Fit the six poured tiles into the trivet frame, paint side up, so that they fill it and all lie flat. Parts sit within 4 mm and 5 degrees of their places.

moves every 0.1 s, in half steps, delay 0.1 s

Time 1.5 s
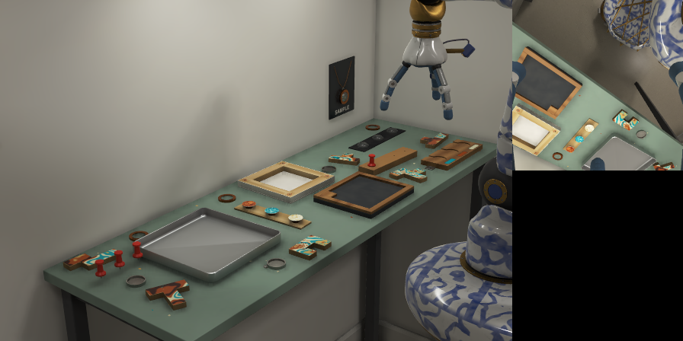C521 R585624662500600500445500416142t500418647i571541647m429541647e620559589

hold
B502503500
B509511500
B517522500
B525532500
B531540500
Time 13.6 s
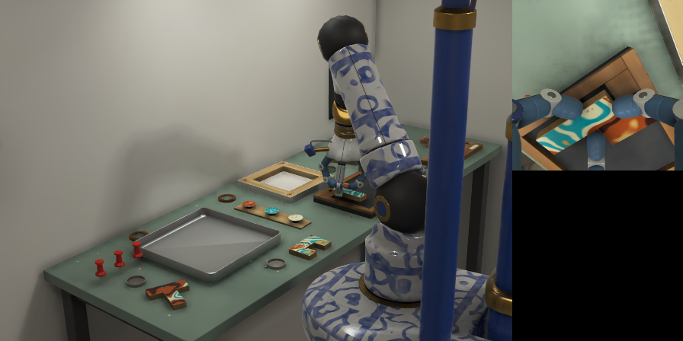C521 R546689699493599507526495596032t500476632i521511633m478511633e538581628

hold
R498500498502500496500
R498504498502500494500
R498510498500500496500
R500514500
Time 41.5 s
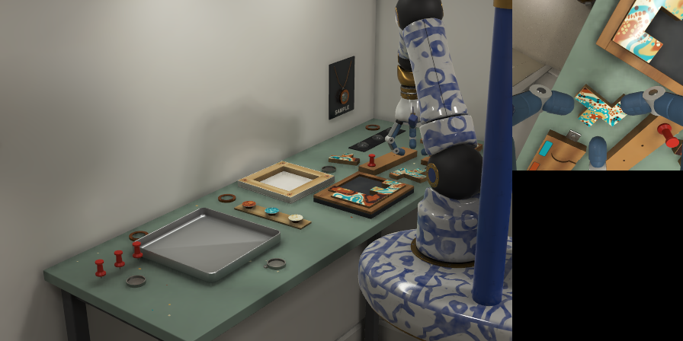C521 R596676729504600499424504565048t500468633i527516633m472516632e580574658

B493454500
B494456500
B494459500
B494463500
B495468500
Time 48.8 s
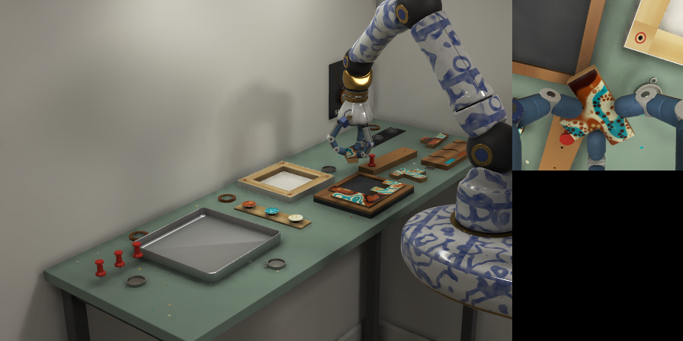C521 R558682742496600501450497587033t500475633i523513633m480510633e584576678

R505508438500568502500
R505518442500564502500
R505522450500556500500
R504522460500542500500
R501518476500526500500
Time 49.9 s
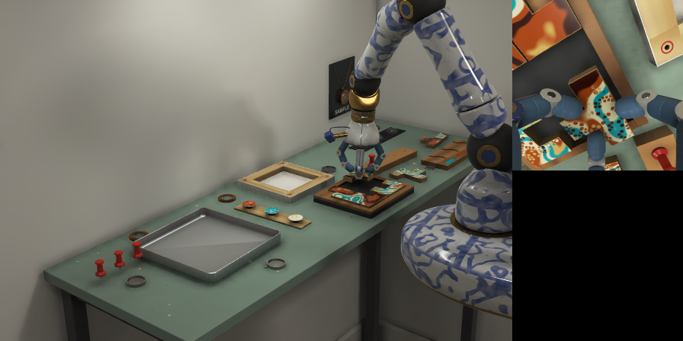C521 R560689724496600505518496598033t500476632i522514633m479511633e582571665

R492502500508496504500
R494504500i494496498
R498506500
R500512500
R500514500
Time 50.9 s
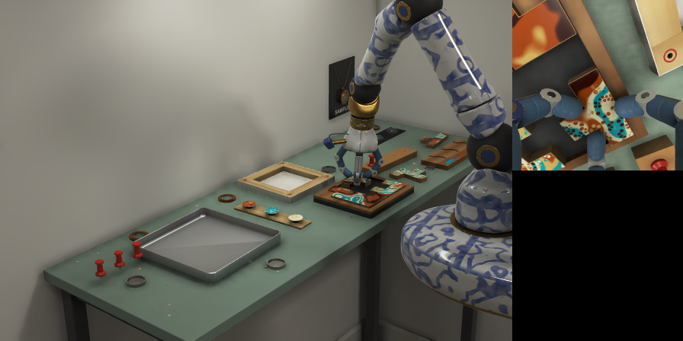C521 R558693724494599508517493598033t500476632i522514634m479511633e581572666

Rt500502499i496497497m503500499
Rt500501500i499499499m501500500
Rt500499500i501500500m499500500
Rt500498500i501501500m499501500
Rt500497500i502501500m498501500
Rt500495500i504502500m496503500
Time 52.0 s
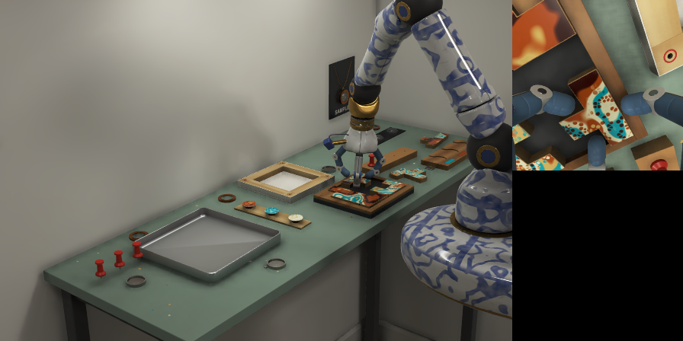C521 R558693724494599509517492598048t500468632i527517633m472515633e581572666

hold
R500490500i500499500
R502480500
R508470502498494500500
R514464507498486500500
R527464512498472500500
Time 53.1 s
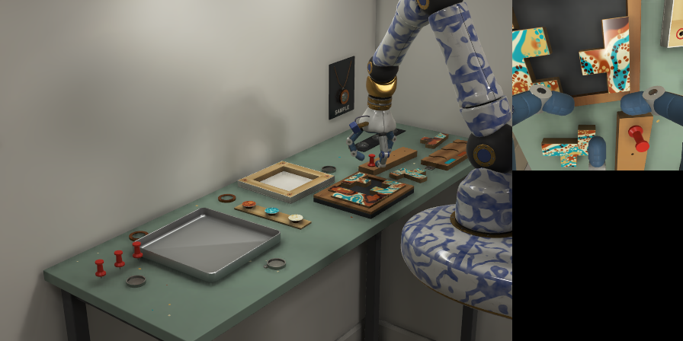C521 R571682729494600504473495596048t500468632i528516633m472516633e593567667

R563500524498438496500
R563504525498438494500
R561516525500438494500
R557528521500442496500
R547530517500454496500
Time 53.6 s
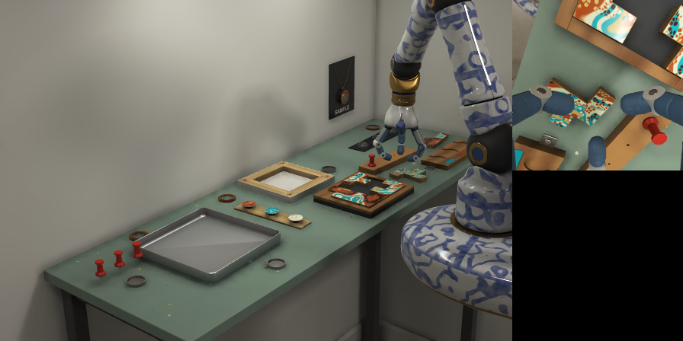C521 R589684736497600500423498564048t500468632i528516633m472516633e599568675

R535526514502464496500
R522518509502476498500
R514512505500488500500
R506506502500494500500
hold
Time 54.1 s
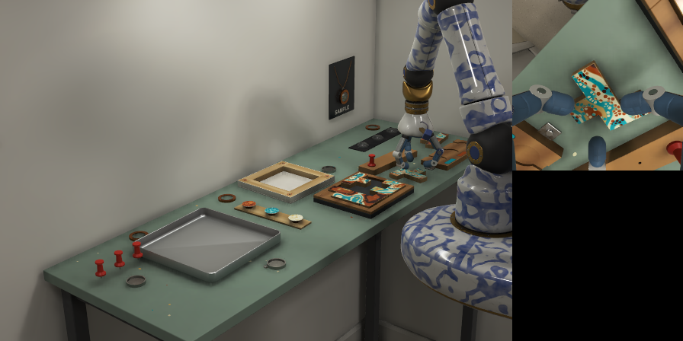C521 R598690739499600499408500538048t500468632i528516633m472516633e601571681

hold
hold
R500508500
R498518500
R498522500
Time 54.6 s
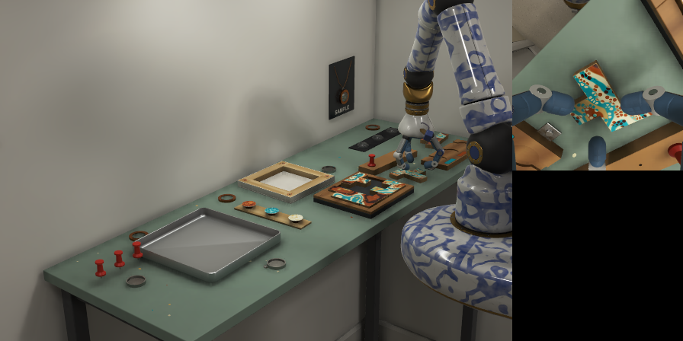C521 R598691739500600500407500537048t500468632i528516633m472516633e601571682

R500518500
R502512500
R500508500
R500504500
hold
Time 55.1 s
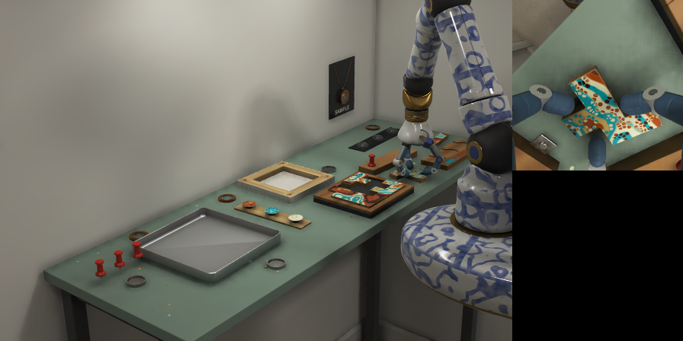C521 R598696739500600500407500537048t500468632i528516633m472516633e600573684

Rt500502501i498499500m502499500
Rt500508501i493496500m507496500
Rt500511500i489494500m511494500
Rt500507500m510495500
Rt500500499i499500499m505498499
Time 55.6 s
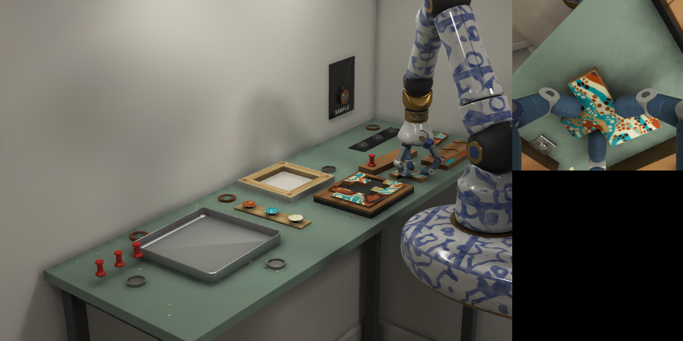C521 R598696739500600500407500537034t500475634i522513634m478511633e600573684

Rt500501498i497498498m503500498
Rt500503497i494497496m505499496
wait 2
Rt500502499
Rm505499498
R500492500
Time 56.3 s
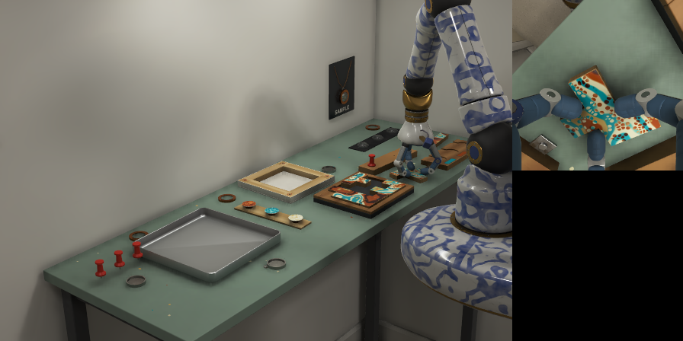C521 R598696739500600500407500537033t500476632i522513633m479511633e600573684

R500484500
R500478500
R500476500
R500484500
Re492498496
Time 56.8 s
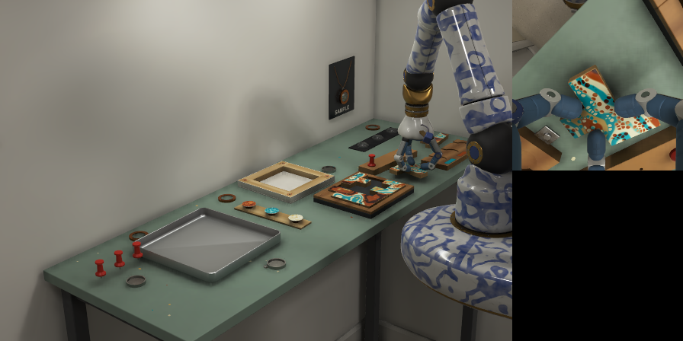C521 R598691739500600500407500537033t500476632i522513633m479511633e601571682

hold
hold
R496486496500508500500
R489472489500516500500
R479466483500528500500
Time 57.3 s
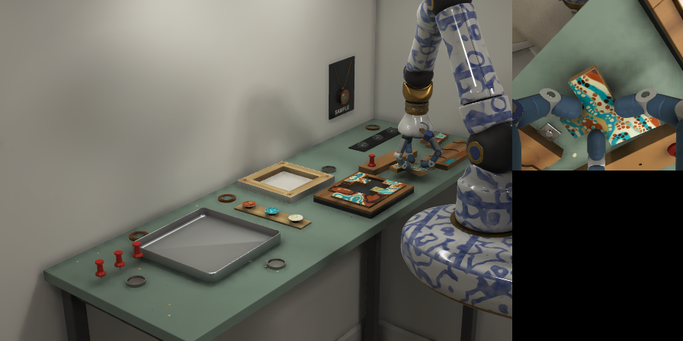C521 R597690739500600500408500540033t500476632i522513633m479511633e600571680

R471466476500540500500
R462476468498552500500
R456486464498560502500
R454494461498562502500
R454498459500562502500
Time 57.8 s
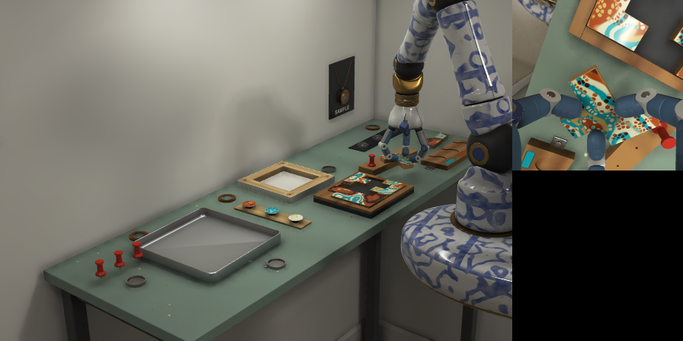C521 R588682731499600499432500574033t500476632i522513633m479511633e598567671

R456500462500562502500
R456500462500564502500
R456508464500562502500
R458516464498556502500
R466522470498546502500
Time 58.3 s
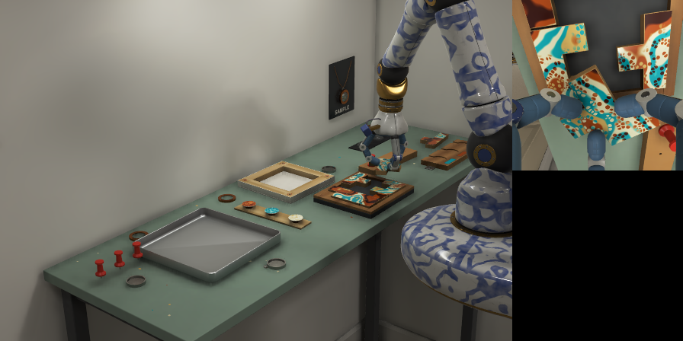C521 R576683721497600501486499599033t500476632i522513633m479511633e595565663

R475522479500538502500
R485518485502524500500
R490512491500512500500
R496506496500506502500
R500500500
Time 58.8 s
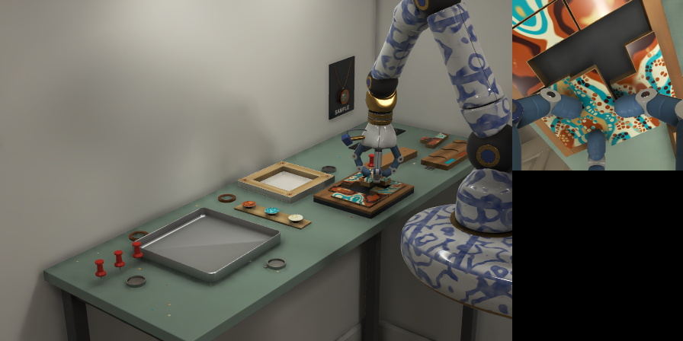C521 R569688715497600501517499599033t500476632i522513633m479511633e590566662

hold
hold
R500504500
R500508500
R500510500
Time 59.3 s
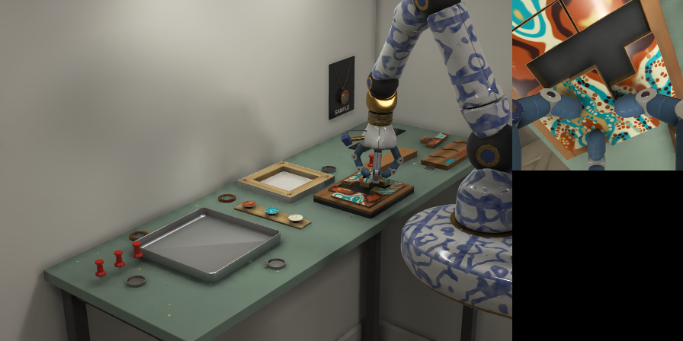C521 R569689715496600502518499598033t500476632i522513633m479511633e590566662

R500510500
R502510500
R502508500
hold
hold
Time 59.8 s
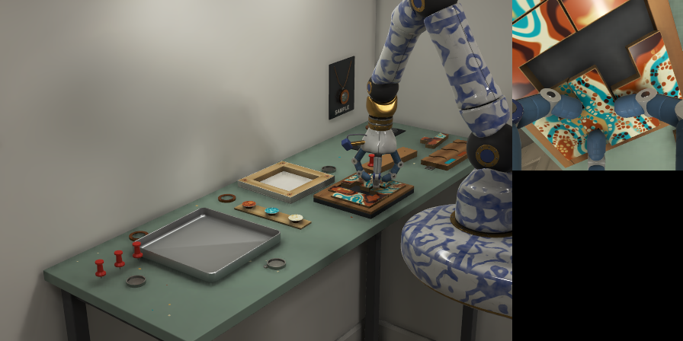C521 R569692715496600502518499598033t500476632i522513633m479511633e588567664

Ri493497496m504500498
hold
Ri495498497m503500499
Rt500501500i498499499m501500500
Rt500499500i501500500m499500500
Rt500498500i501501500m499501500
Rt500497500i502501500m498501500
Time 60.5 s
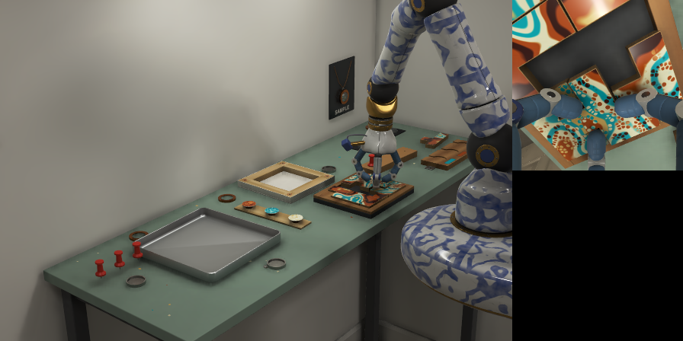C521 R569692715496600502518499598034t500475632i523513633m479511633e588567664

Rt500494500i505503500m494504500
Rt500494501m494504500
Rt500496500
Rt500498500
Rm499501500
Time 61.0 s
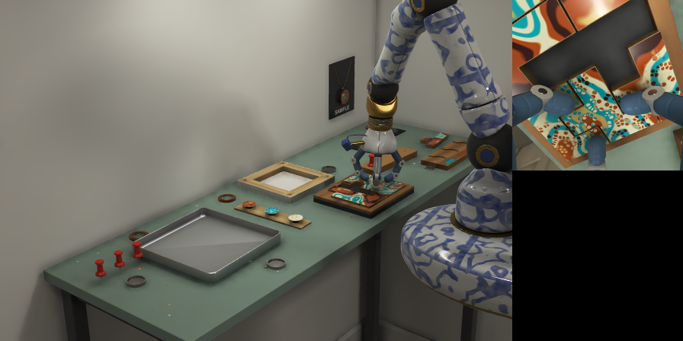C521 R569692715496600502518499598047t500469633i528516633m473515633e588567664

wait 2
R500490500
R502480500
R508470508500496500500
R513464523500492500500
R524468541500486500500
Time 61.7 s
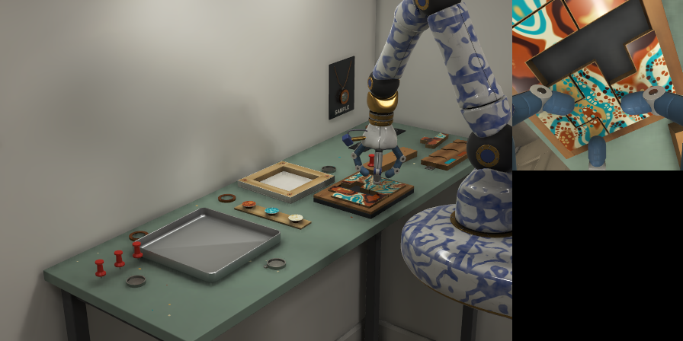C521 R570688716496600502516499599048t500468632i528516633m472515633e591566662

R537478560500478498500
R546488577500470498500
R551496587500466498500
R557500591500466498500
R557502591500466500500
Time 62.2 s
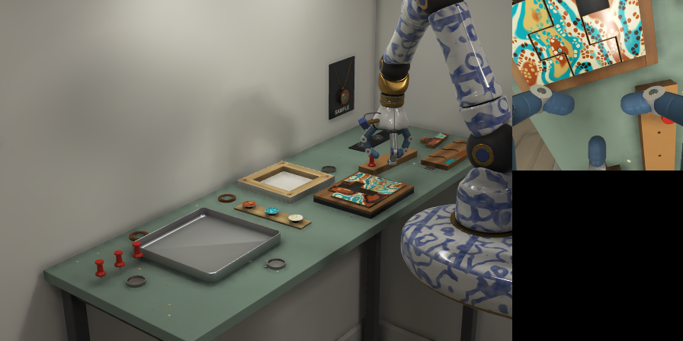C521 R581682733497600501493499600048t500468632i528516633m472515633e593568671

R557502591500466500500
R557500591502466498500
R555500591502466498500
R555500591502466498500
R557500591502466500500
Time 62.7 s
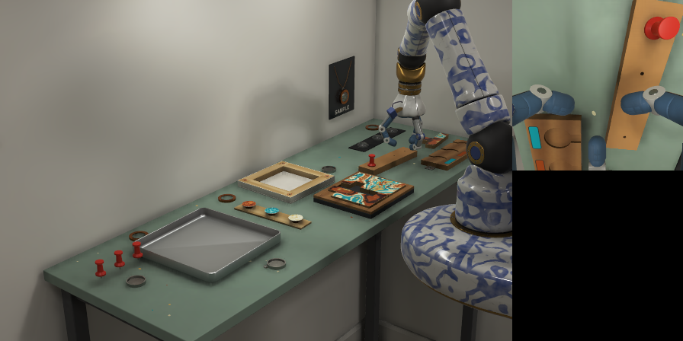C521 R597682758498600499461500592048t500468632i528516633m472515633e596578690

R557500591502466500500
R557502591502466498500
R555504591502466498500
R553516587504466500500
R550528583504468500500
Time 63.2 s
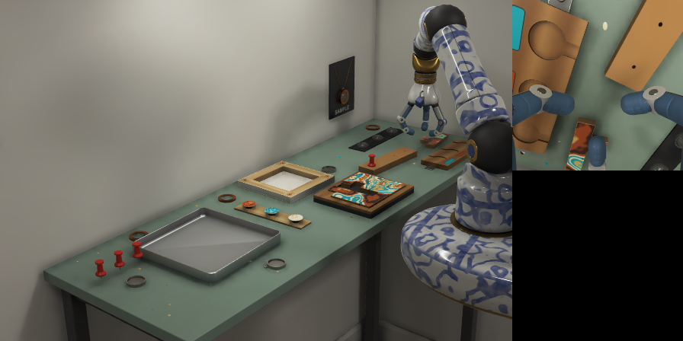C521 R613683784499600498433501574048t500468632i528516633m472515633e606594708

R542530570502474500500
R533528556502482500500
R520520535504488498500
R509512519504492500500
R504504508
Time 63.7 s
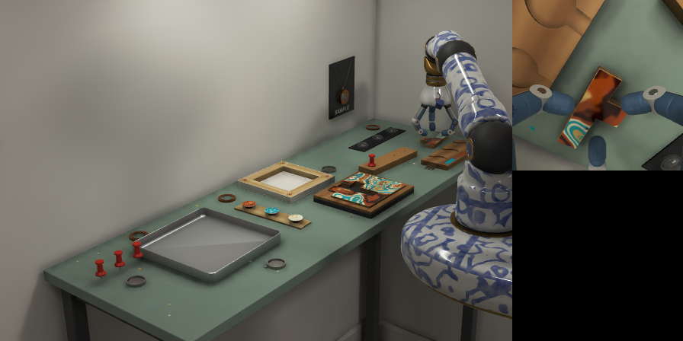C521 R624690801500600499418500557048t500468632i528516633m472515633e616616721

hold
hold
R498500500
hold
hold
R498508500
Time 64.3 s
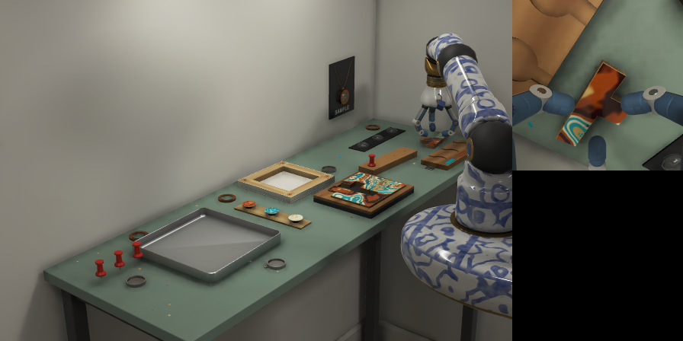C521 R624691802499600500417499556048t500468632i528516633m472515633e617618721

R498516500
R498520500
R498518500
R500514500
R500508500
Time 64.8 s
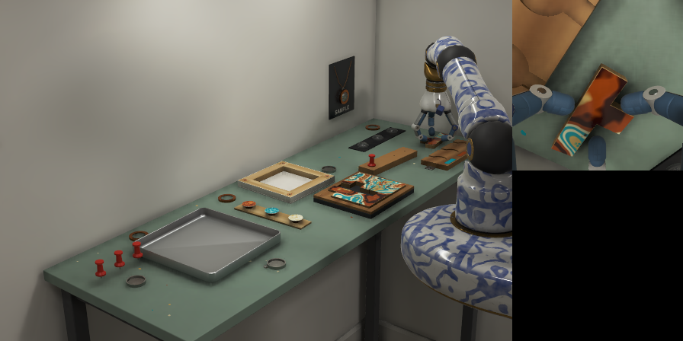C521 R624694802499600500417499556048t500468632i528516633m472515633e617619722

hold
R500500500
Rt500502500i498499499m502499499
Rt500508500i493496499m507497499
Rt500511500i490494500m510495500
Rt500507500i490494500m510495500
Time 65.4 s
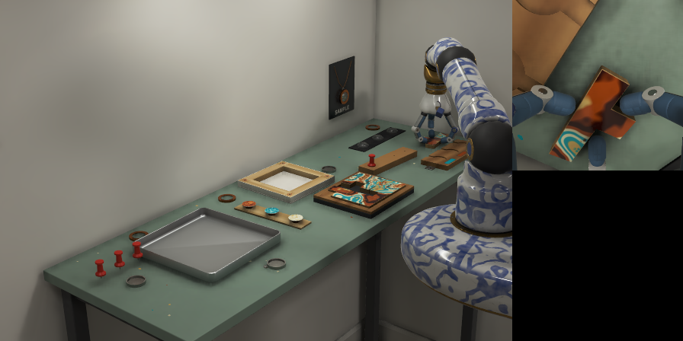C521 R624696802499600500417499556044t500471633i526515633m474515633e616620722

Rt500500499i496497500m500499500
Rt500500499i499498499m501498499
Rt500503498i497497497m503497497
Ri497497497
Rm504497498
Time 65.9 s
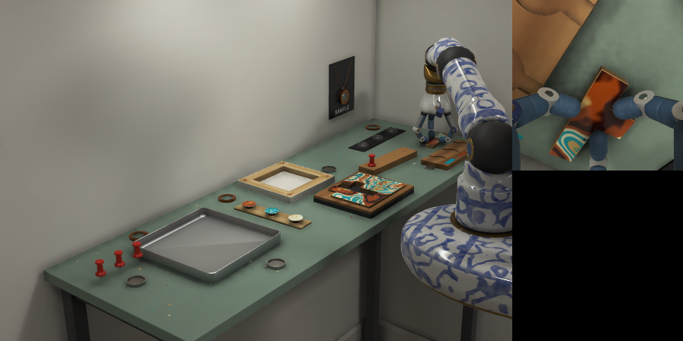C521 R624696802500600500417499556033t500474633i520513633m480513633e616620722

hold
R500500500
R500492500
R500484500
R500478500
R500476500
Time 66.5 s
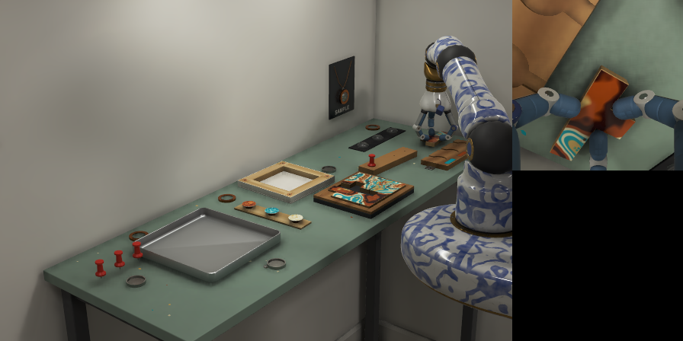C521 R624693802500600500417499556033t500474633i520513633m480512633e617619721

R500484500
hold
hold
R493486490500506500500
R483472479500512498500
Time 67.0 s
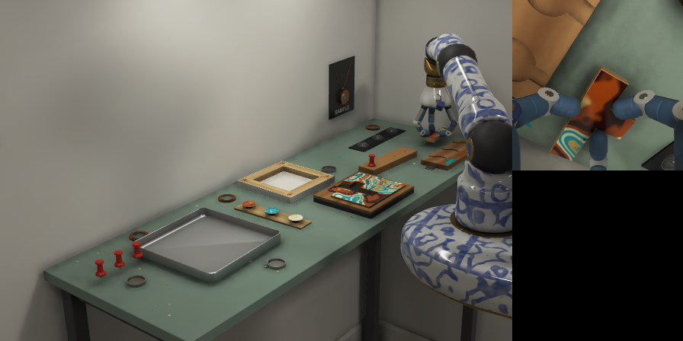C521 R624691801499600500418500557033t500474633i520513633m480512633e617618721

R470464462500520498500e462432470
R459466446498530500500
R448474429498538500500
R439486416498542498500
R435494412498544498500
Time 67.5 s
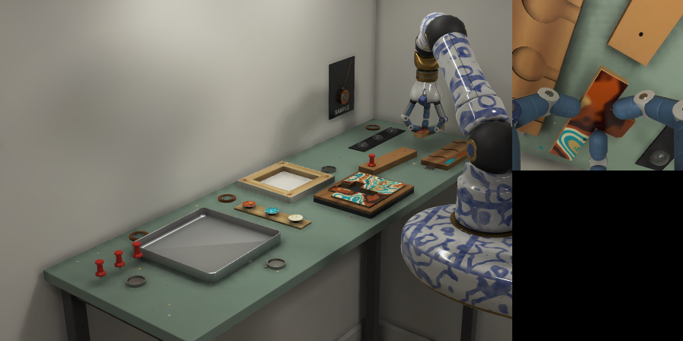C521 R613683787500600500436500577033t500474633i520513633m480512633e607599712

R437498414498546500500
R437498414498546500500i497496498m503496498
R437498414498544498500
R435500414498544498500
R437500416498544500500
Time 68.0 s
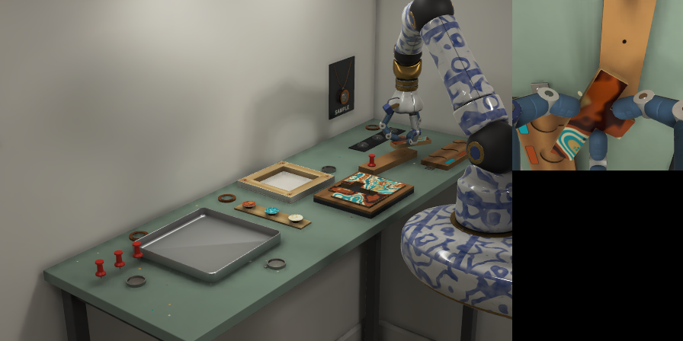C521 R594682764501600500475500597033t500474633i520512633m480512633e594582694

R437498416498546500500
R437498414498546500500e465476438
R437500414498546500500e469480438
R437500416498544498500
R437498416498544498500
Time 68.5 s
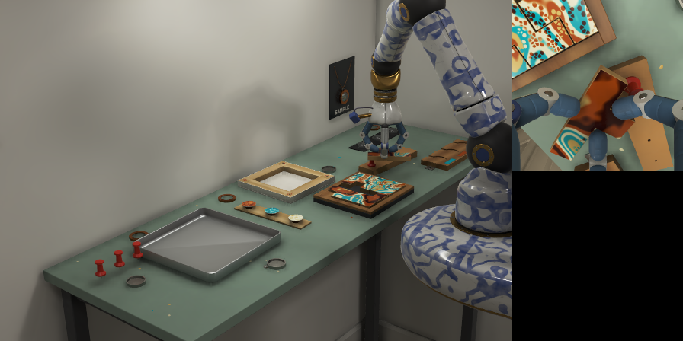C521 R576682740500600500518500598033t500474633i520512633m480512633e585574676

R437500416498546500500
R438510418498544500500
R442518423498542500500
R453522435498534500500
R465522452500526500500
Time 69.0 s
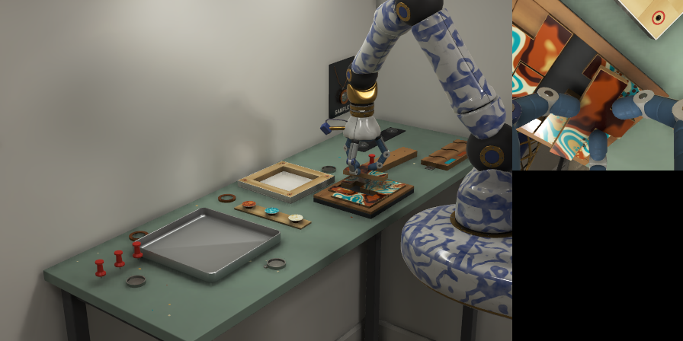C521 R559685718501600498556501583033t500474633i520512633m480512633e580570661

R476518471500518500500
R487512483498510502500
R494504492498504502500
hold
R500500500
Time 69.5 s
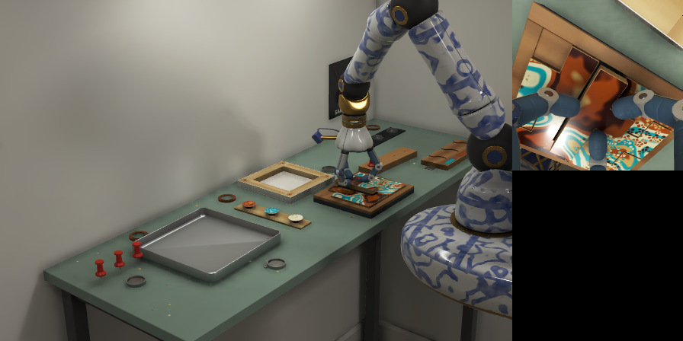C521 R554689712500600498566502575033t500474633i520512633m480512633e577571657

hold
hold
R500498500500498502500
R500498502500498506500
R500502502
R502508500
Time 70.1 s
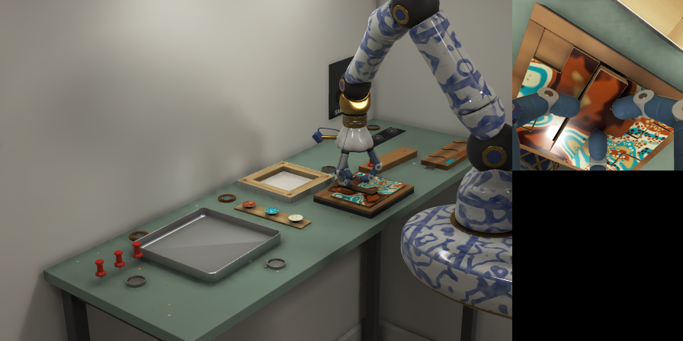C521 R554689712498600498565503576033t500474633i520512633m480512633e578571658

R500510500
R500510500
R500508500
R502506500
R502504500
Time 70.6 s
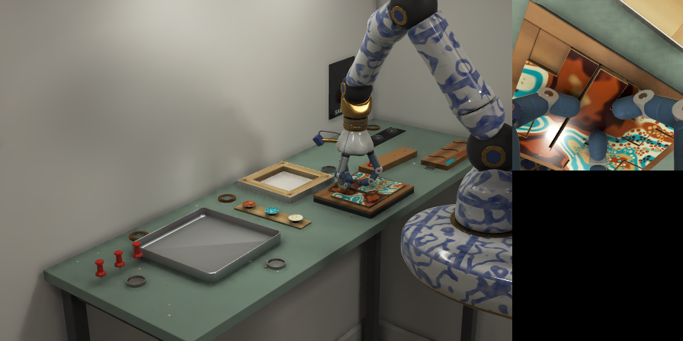C521 R554691712497600498565504576033t500474633i520512633m480512633e577572659

hold
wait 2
Rt500502499i499498499m501498499
Rt500501500i499500500m501500500
Rt500499500i501501500m499501500
Rt500498500i502501500m498501500
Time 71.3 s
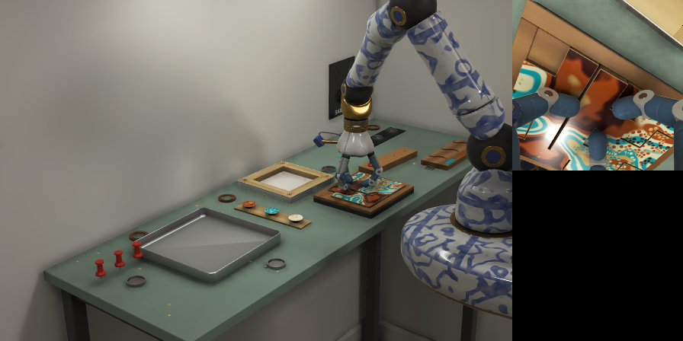C521 R554692712497600498565504576033t500473633i520512633m480512633e577572659

Rt500497500i503501500m497502500
Rt500494500i506503500m493504500
Rt500496500i506503500
hold
hold
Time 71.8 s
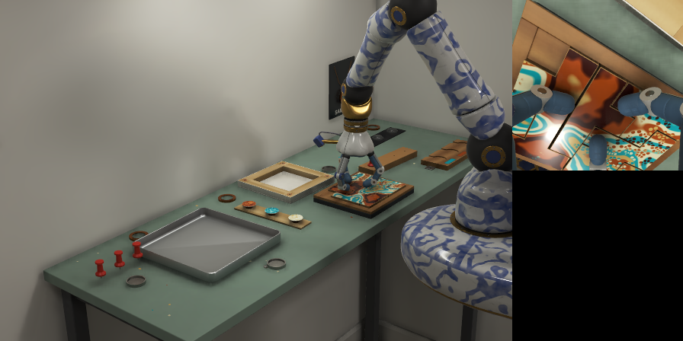C521 R554692712497600498565504576046t500468633i526515633m474516633e577572659

hold
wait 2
R500490500
R502480500
R510470503500504500500
R524460507500506498500
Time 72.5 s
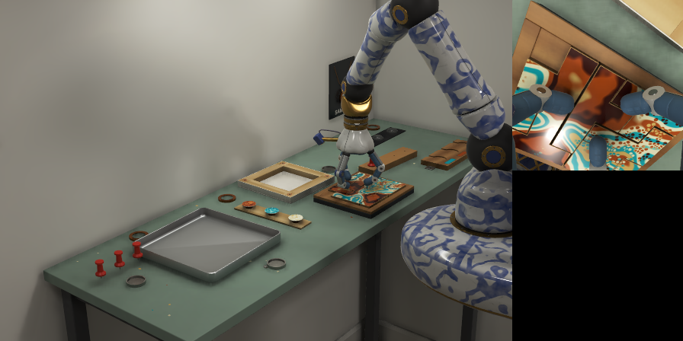C521 R555690712497600498565504576048t500468633i527516633m473516633e578571659

R545452513502512498500
R561444519502516498500
R563438520502516496500t500500499
R555434517502516496500
R537432512500512496500
